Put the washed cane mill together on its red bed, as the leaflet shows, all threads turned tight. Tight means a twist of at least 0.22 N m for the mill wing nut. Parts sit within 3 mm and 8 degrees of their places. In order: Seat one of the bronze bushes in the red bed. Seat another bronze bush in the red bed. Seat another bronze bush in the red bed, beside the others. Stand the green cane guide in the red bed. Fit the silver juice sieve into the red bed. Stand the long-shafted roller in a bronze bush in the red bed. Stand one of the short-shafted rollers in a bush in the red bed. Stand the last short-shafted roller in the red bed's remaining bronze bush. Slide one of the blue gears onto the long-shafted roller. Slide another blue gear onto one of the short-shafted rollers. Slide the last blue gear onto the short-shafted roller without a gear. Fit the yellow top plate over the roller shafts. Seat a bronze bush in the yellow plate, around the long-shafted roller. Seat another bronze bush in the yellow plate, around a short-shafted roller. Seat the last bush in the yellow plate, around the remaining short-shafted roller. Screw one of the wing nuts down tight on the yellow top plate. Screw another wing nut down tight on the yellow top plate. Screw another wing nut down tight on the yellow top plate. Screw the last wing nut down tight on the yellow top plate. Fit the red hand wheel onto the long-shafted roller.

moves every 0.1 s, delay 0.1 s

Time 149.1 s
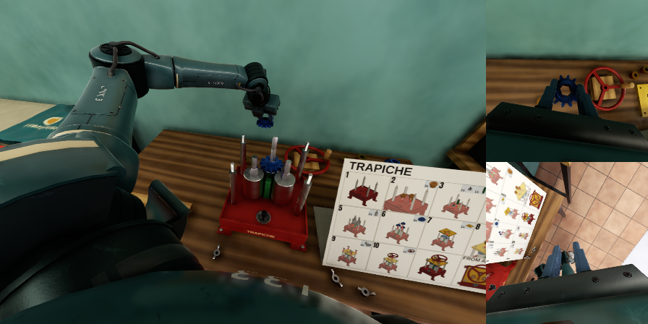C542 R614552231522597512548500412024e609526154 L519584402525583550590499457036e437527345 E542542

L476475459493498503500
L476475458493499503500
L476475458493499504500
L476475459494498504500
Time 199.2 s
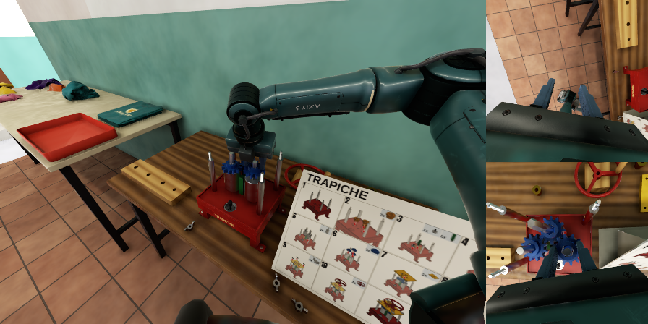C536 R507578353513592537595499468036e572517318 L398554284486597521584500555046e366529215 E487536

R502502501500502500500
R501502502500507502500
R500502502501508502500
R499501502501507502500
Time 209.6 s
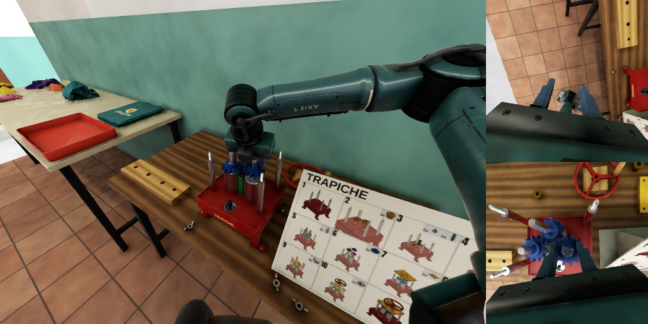C536 R506578353515590540593500464036e571516318 L398554284486597521584500555046e366529215 E487536

hold
hold
R500499500
R500495500499499500500
R500494500499495500500
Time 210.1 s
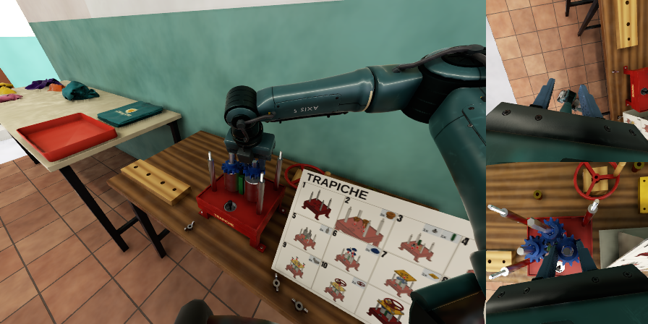C536 R506578353516590540593500464036e571516318 L398554284486597521584500555046e366529215 E487536

R500497500500490500500
R499500500500485500500
R499500500500481500500
R499500500500479501500
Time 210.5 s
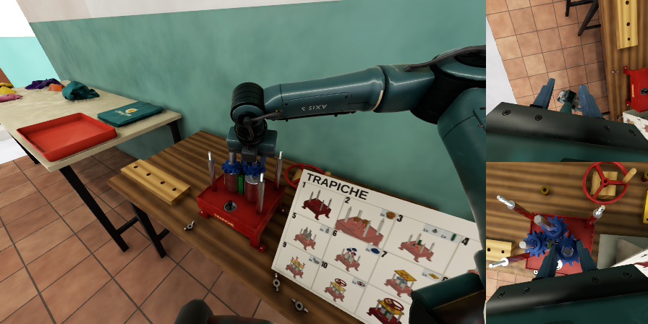C536 R506577353509590542598500481036e574516317 L398554284486597521584500555046e366529215 E487536

R500500500500479501500
R500500500500483500500e513501495
R499500500500487500500
R499500500500492500500
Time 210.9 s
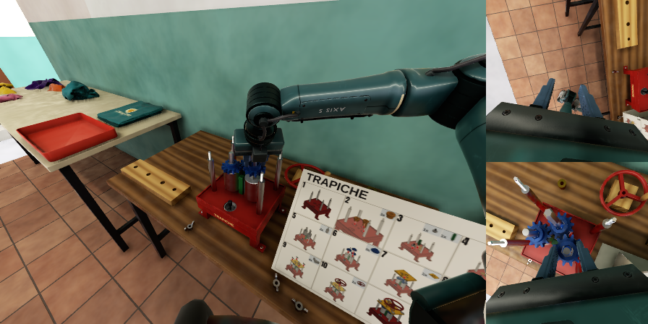C536 R506576353496590543600500509036e581518315 L398553284486597521584500555046e366529215 E487536

R500500500500496500500
R500500500500498500500
hold
hold
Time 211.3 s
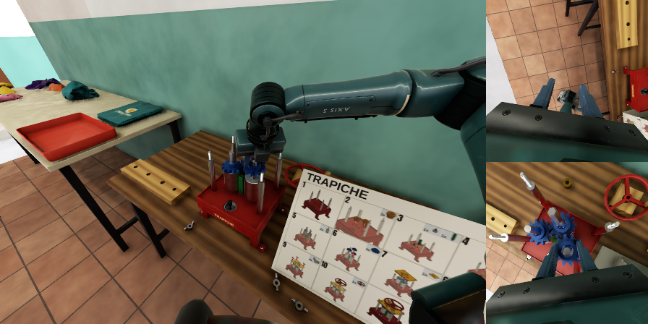C536 R506576353493590543599500515036e583518315 L398553284486597521584500555046e366529215 E487536

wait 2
R500503500
R500505500499499500500
R500505500
R500504501
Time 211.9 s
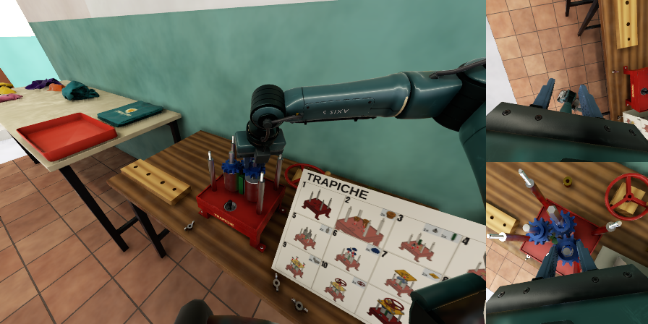C536 R506578353493591542599500516036e583519315 L398553284486597521584500555046e366529215 E487536

hold
R500501500
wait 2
R500503500
R500505500
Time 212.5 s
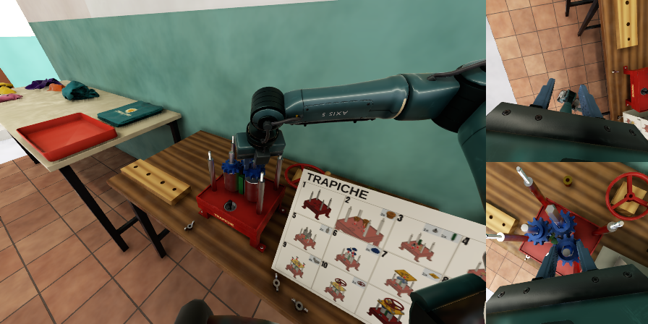C536 R506579353493591542599500516036e583519315 L398553284486597521584500555046e366529215 E487536

R500506500
R500505500
hold
hold
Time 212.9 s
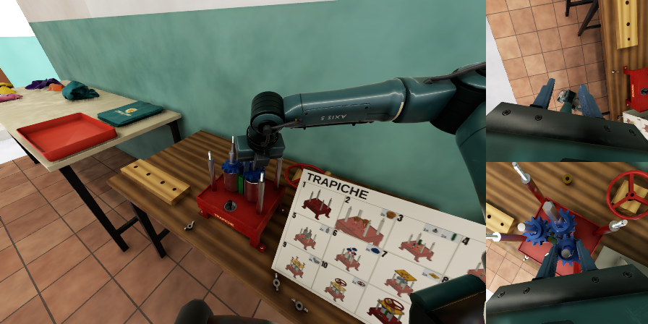C536 R506581353493591542599500516036e583520315 L398553284486597521584500555046e366529215 E487536

hold
R500504500
R500507500500500499510
R500506499
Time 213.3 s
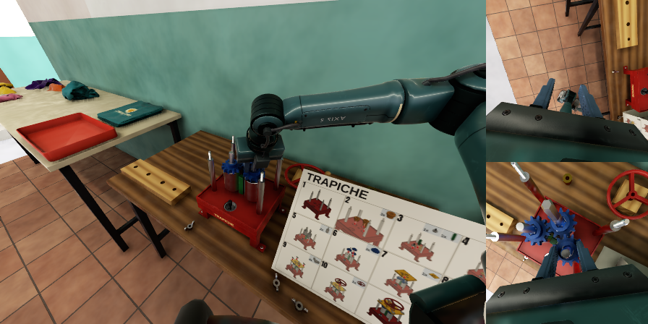C536 R506582353493591542599500516036e583521316 L398553284486597521584500555046e366529215 E487536

hold
R500500500
hold
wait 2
R500491500
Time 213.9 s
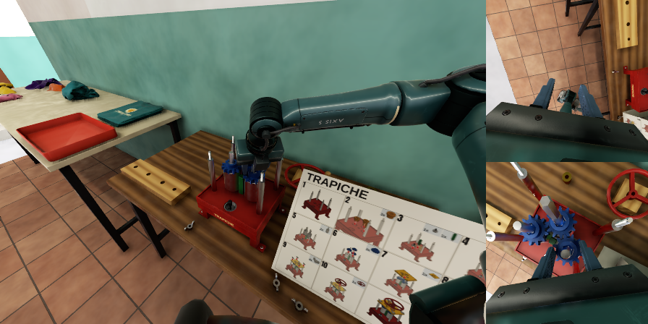C536 R506583353494591542599499516046e582521316 L398553284486597521584500555046e366529215 E487536

R500481500500501501500
R503468500500503502500
R508461499499507503500
R517464499497515506500
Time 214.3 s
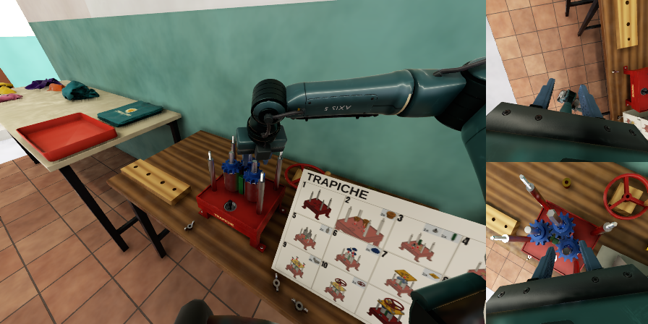C536 R507573353493591542599501513046e584518314 L398553284486597521584500555046e366529215 E487536

R525475498495523509494e520492487
R531490498495527511500e524499486
R532503497495529511500e526506487
R532509497495529511500
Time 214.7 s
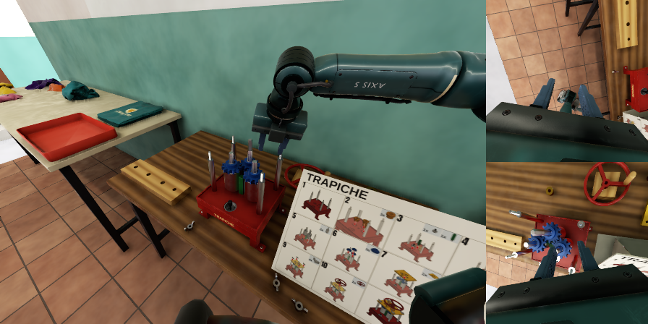C536 R518565353494592538596515478040e592515309 L398554284486597522584500555046e366529215 E487536

R531510497495529511500
R531511497495529510500 L500500500
R532511497495530509500
R532511497495530509500
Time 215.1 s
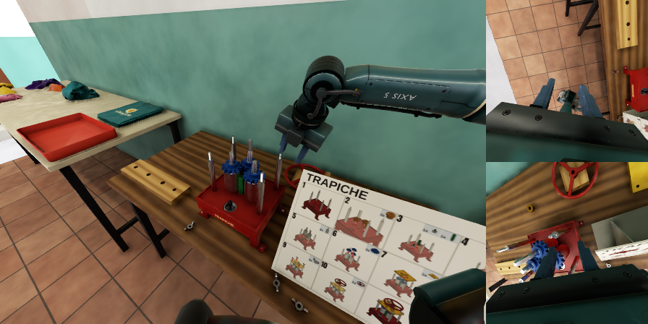C536 R532569351495594533574526438040e602521303 L398554284486597521584500555046e366529215 E487536

R532510497495530509500
R532510497495529508500
R532510497495529508500e517508482
R532510498495530508500
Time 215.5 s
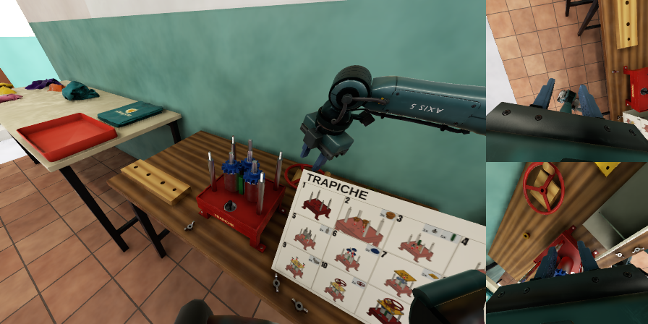C536 R546574350496596528537527411040e611526296 L398554284486597521584500555046e366529215 E487536

R531509498495530507500
R531510497495531506500
R532510497495530506500
R532510497496530506500
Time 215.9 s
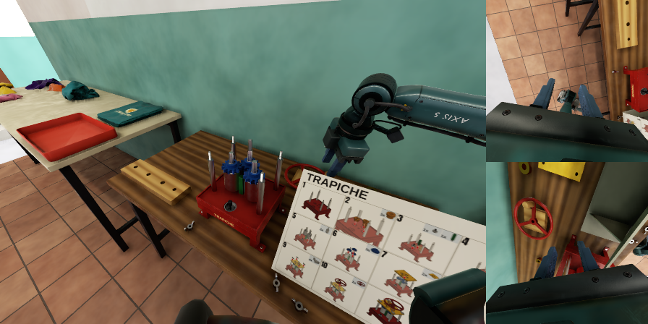C536 R559578349497597522490522403040e618530289 L398554284486597521584500555046e366529215 E487536

R532510497496531505500
R532510497496531505500
R531510497496530505500
R531510498496530504500
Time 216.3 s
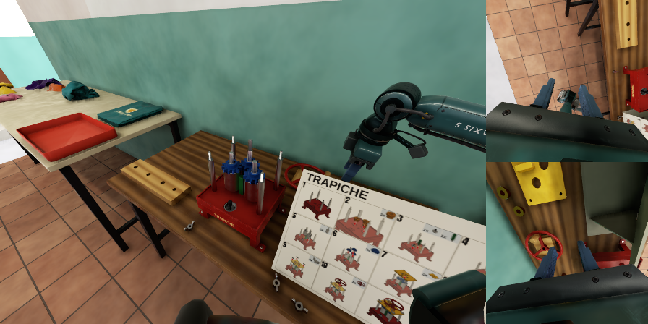C536 R573582348497598518446513417040e623535282 L398554284486597521584500555046e366529215 E487536

R532510498495531504500
R532510497495531503500
R532510497496531503500
R531510497496530502500
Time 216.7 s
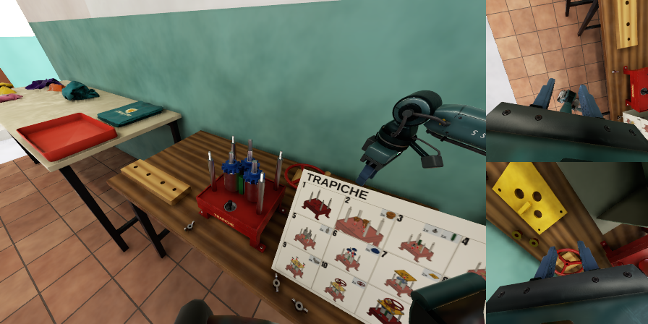C536 R587587347498599512414504450040e626539276 L398554284486597521584500555046e366529215 E487536

R532510497496530502500
R532510498496531501500
R532510497496532501500
R531511497497531501500
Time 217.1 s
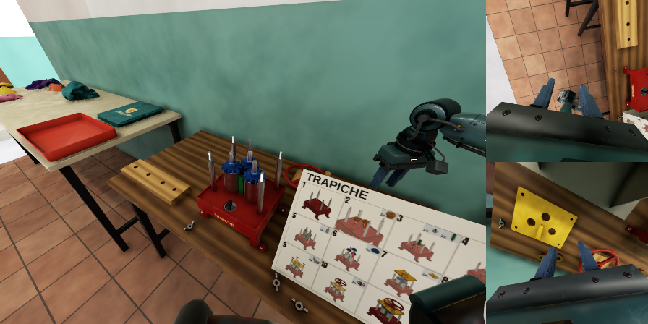C536 R601591346499600507400499494040e627541272 L398554284486597522584500555046e366529215 E487536

R531514497497530501500
R531524498496530500500
R528535498496527499500
R521543498498520499500
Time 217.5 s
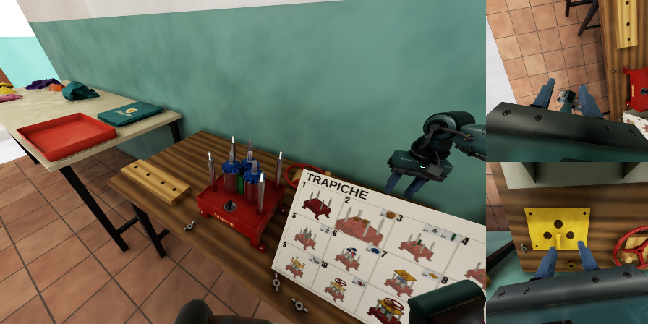C536 R614600345499600501408499538040e628542270 L398554284486597522584500555046e366529215 E487536

R513545498499512499500
R507538499500506499500
R502529500
R500519500
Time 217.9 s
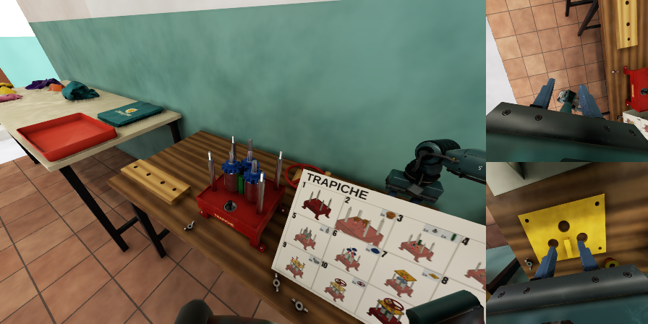C536 R620617345500600500415500553040e627543272 L398554284486597521584500555046e366529215 E487536

R500510500
R500504500
R500502500
hold
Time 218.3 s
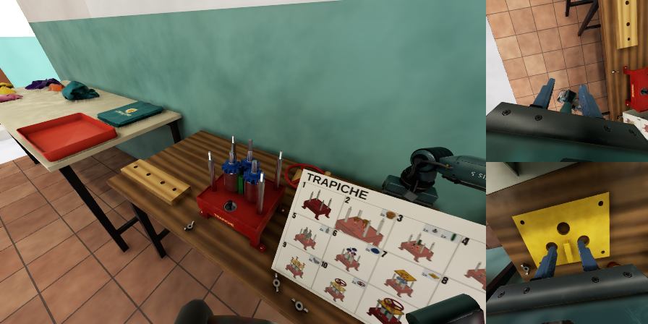C536 R619621345500600500415500553040e627544273 L398554284486597521584500555046e366529215 E487536

hold
hold
R502506501500501500500
R503513502
R503520502
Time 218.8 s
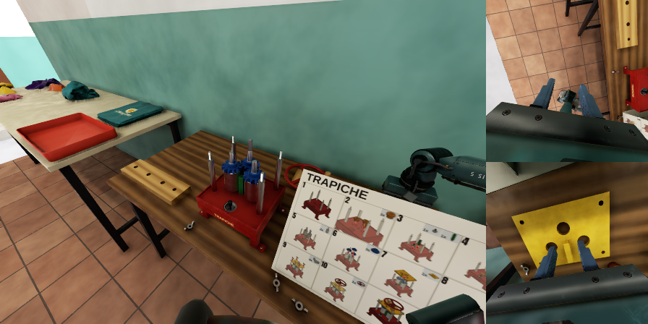C536 R620622345500600500415500553040e627544274 L398554284486597521584500555046e366529215 E487536

R503522502
R502519501
R501515500
R500510500
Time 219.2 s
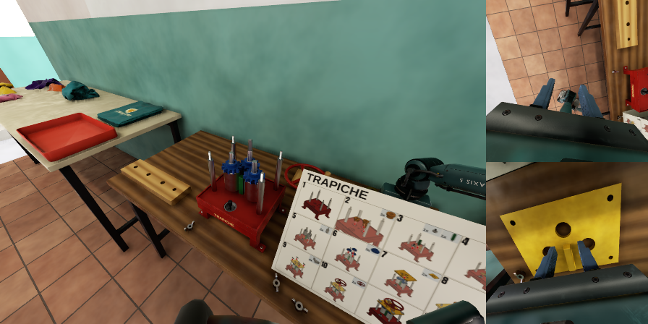C536 R621631346500600500416500554040e625545277 L398554284486597521584500555046e366529215 E487536

R500506500
R500503500
hold
hold
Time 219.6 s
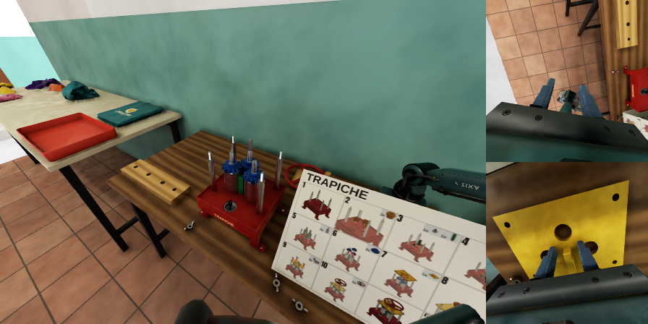C536 R621634346500600500416500554040e625545278 L398554284486597521584500555046e366529215 E487536

R499500500500500500460
hold
hold
hold
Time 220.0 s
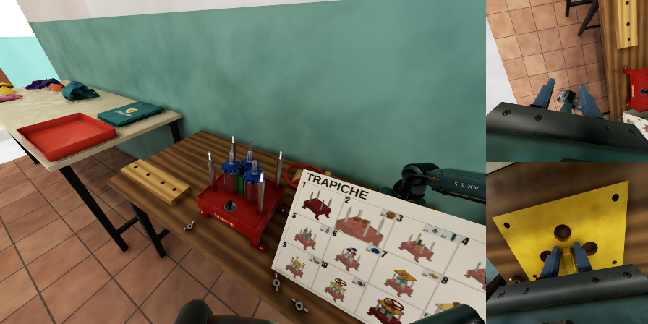C536 R621634346500600500416500554023e625545278 L398554284486597521584500555046e366529215 E487536

hold
hold
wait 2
R500496500
R500492500
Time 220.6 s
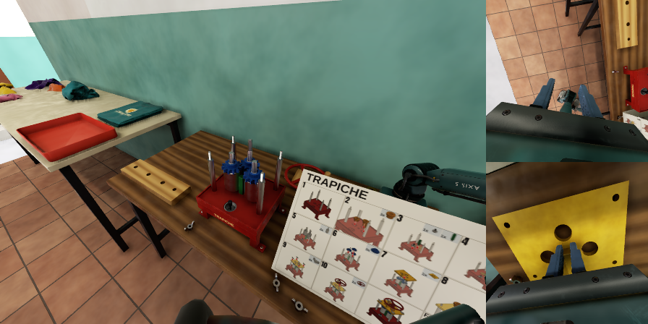C536 R621634345500600500416500554014e625545278 L398554284486597521584500555046e366529215 E487536

R500487501
R499485501
R500488500
R500489500
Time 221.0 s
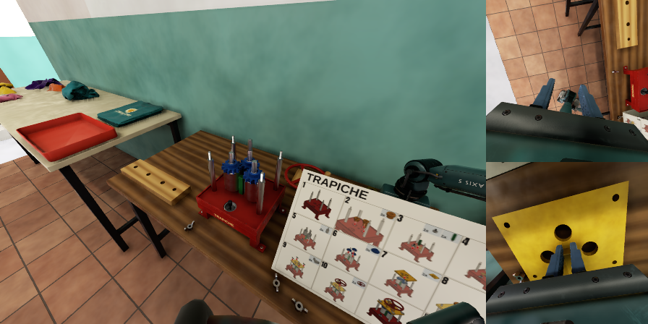C536 R621631345500600500416500554014e625545277 L398553284486597521584500555046e366529215 E487536

R499491501
hold
R500496500
hold
hold
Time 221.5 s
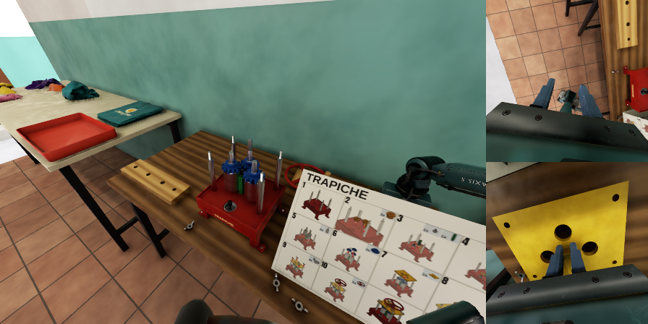C536 R621629345500600500416500554014e625544276 L398553284486597521584500555046e366529215 E487536

hold
R499494500
R499490500
R500486500
R500485499
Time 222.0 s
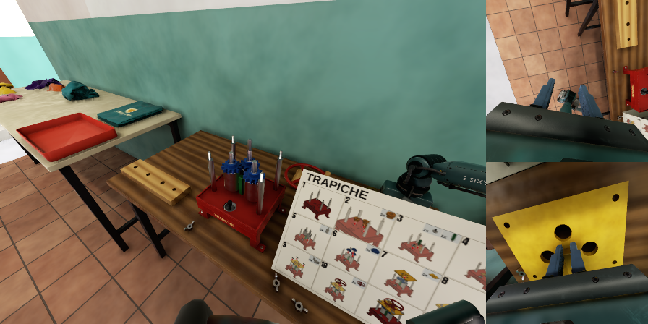C536 R620627346500600500416500554014e626544275 L398553284486597521584500555046e366529215 E487536

R499484500
R499483500
R500483500
R500483500
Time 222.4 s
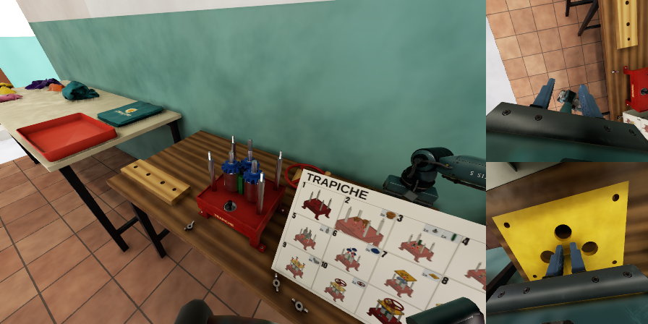C536 R621621345500600500416500554014e626544274 L398553284486597521584500555046e366529215 E487536

R499482500
R499483500
R499483500
R499483500
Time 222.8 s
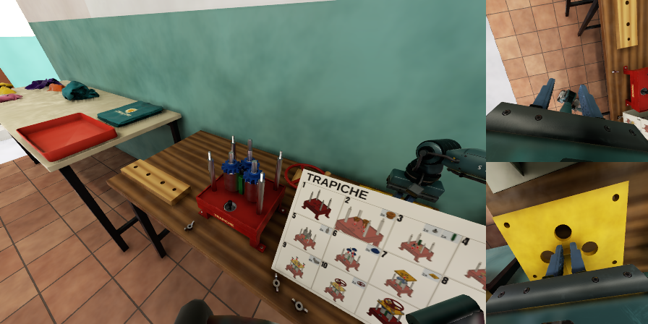C536 R621615346500600500416500554014e627543272 L398553284486597521584500555046e366529215 E487536

R500482499
R500483500
R499483501
R499483500
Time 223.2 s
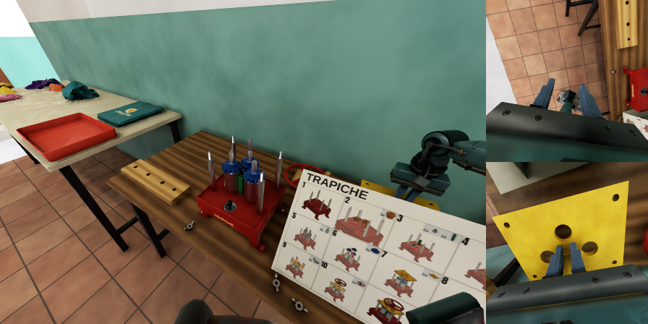C536 R621609345500600500416500554014e627543271 L398553284486597521584500555046e366529215 E487536

R500483500500500501500
R500486499
R500489500
R499491500
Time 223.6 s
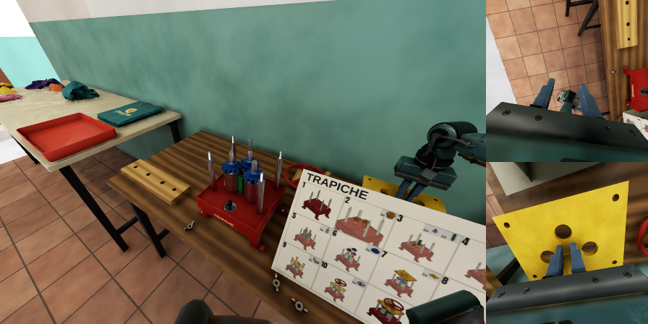C536 R621604345499600500416500554014e627543270 L398553284486597521584500555046e366529215 E487536

R499493500
hold
hold
R500493500
R500489500
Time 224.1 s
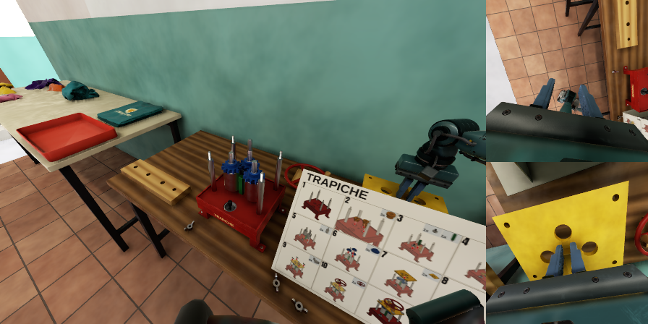C536 R621603345500600500416500554014e627543270 L398553284486597521584500555046e366529215 E487536

R499484500
R499481500
R499480500
R500480500
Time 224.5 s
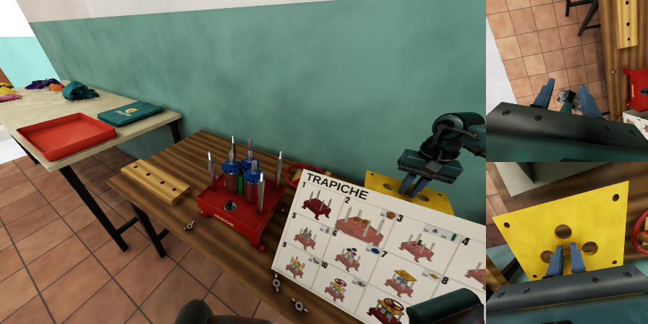C536 R621598346500600500416500554014e627542270 L398553284486597521584500555046e366529215 E487536

R499480500
R499480500
R499480500
R500480500
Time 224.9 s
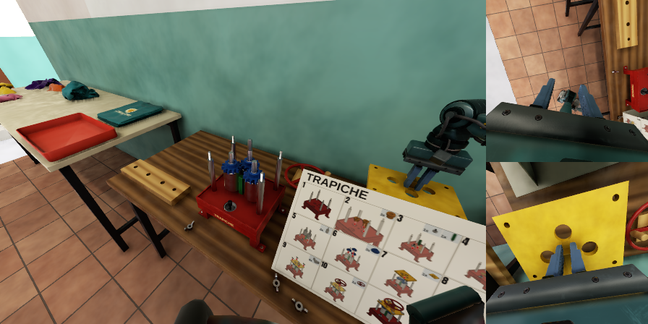C536 R621591346500600500416500554014e627542271 L398553284486597521584500555046e366529215 E487536

R500480500
R499480500
R499480500
R499479500
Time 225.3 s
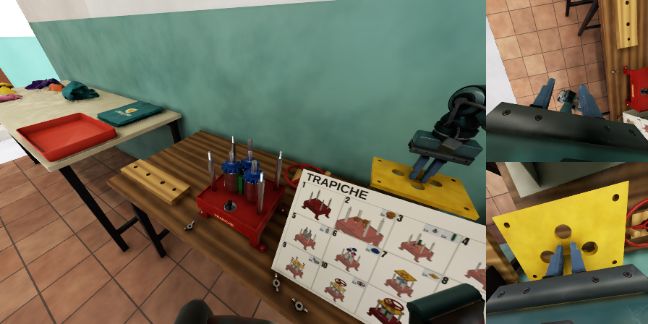C536 R621583346500600500416500554014e627541271 L398553284486597521584500555046e366529215 E487536

R498480500500498500500
R496480500
R496480500500498500500
R496480500500497500500
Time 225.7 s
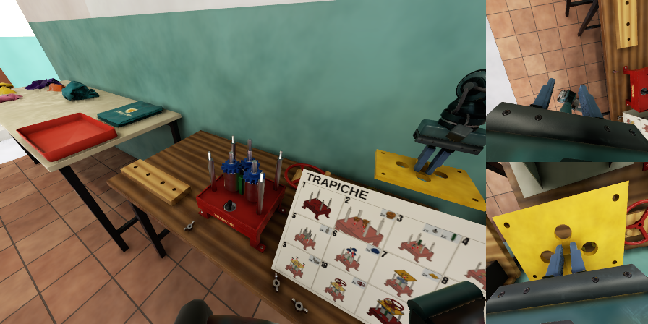C536 R620576346500600500415500552014e626540273 L398553284486597521584500555046e366529215 E487536

R494481500500496500500
R492482501500495500500
R488484502501491500500
R483486502501488500500e497493505
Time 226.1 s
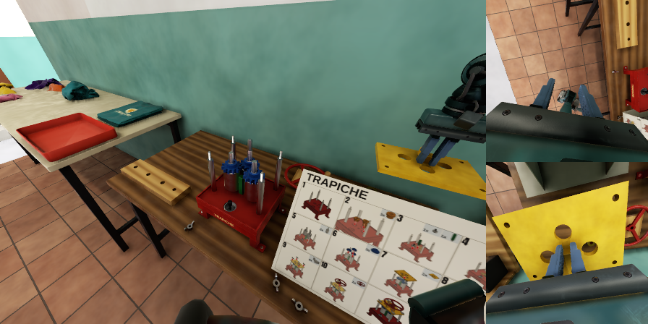C536 R618569346500600500412500547014e626539275 L398553284486597521584500555046e366529215 E487536

R479487502500485500500
R477488502500484500500
R477490502500483500500
R477492503500483500500
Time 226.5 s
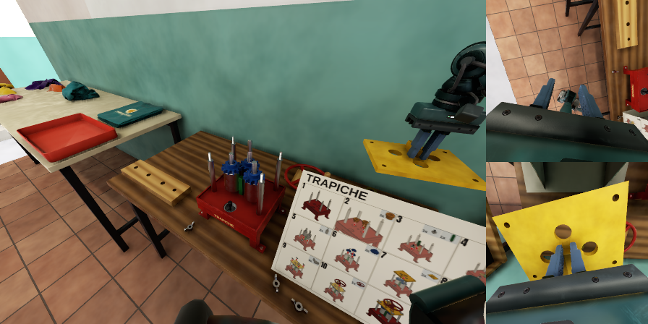C536 R610566347500600500404500528014e625537278 L398554284486597521584500555046e366530215 E487536

R477493503500484500500
R476493502500484500500
R477492502500484500500
R477492502500483500500e495494507
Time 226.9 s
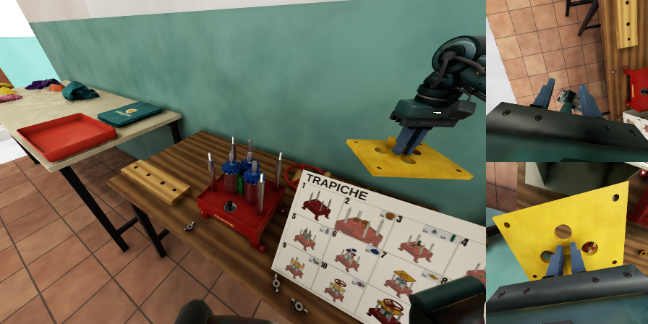C536 R600564348500600500400500502014e623536281 L398554284486597521584500555046e366530215 E487536

R477493503500483501500e494491508
R477492503501484500500
R477492503501484500500
R477493502500484500500
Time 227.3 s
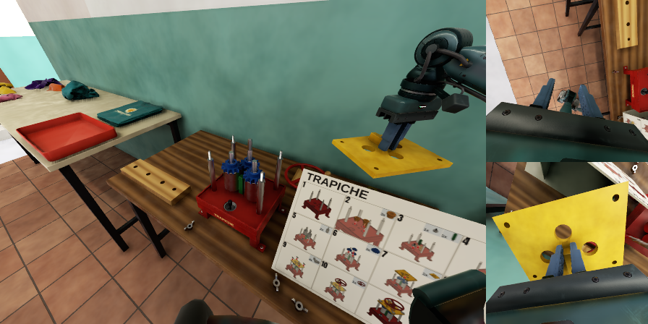C536 R590561349500600501403500477014e620532285 L398553284486597521584500555046e366529215 E487536

R477493502500484500500
R477493502500483500500
R477493502500483500500
R477493503500484500500
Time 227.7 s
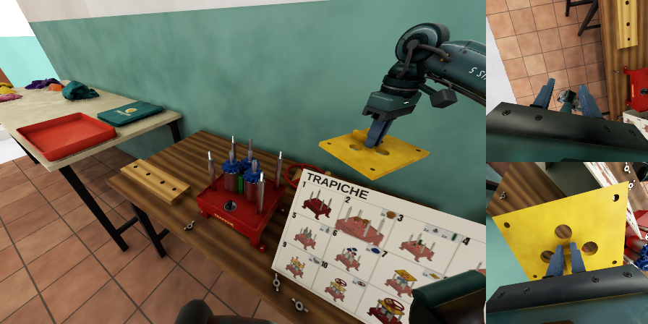C536 R580559351500600501412500453014e617530290 L398553284486597521584500555046e366529215 E487536

R477492503500484500500
R478492502500484500500
R477493502501483500500
R477493503501483500500
